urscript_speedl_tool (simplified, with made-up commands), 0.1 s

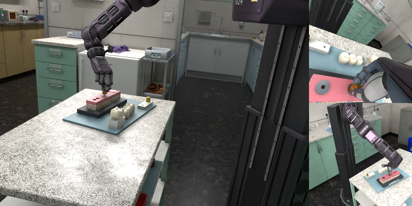R -161 276 923, -2 100 1, 60 2 -80, 7, tips 12 29 104, 20 47 105, 5 50 105, -8 36 47, -18 35 43. Base. Camera 360, 3 32 95, 100 -8 0

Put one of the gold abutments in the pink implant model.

speedl(in_tool([0.000, 0.000, 0.000, 0.01, 0.00, 2.09]), a=5)
rq_move(255)
set_thumb([0.000, 0.000, 0.000])
set_index([0.000, 0.000, 0.000])
set_middle([0.000, 0.000, 0.000])
set_ring([0.000, 0.000, 0.000])
set_little([0.000, 0.000, 0.000])
set_base([0.000, 0.000, 0.00])
